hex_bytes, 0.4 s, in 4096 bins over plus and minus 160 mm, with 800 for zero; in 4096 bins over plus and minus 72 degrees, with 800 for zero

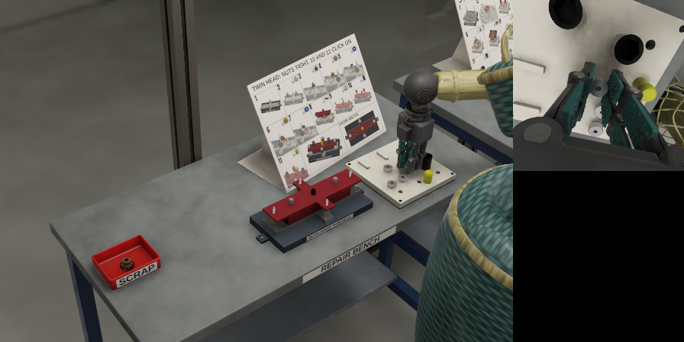R 407 1158 1566, 0 100 0, 60 0 -80, 20. Base. Camera 1211, 0 60 80, 100 0 0

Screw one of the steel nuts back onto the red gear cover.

62E7814D380380353AFFF800800800
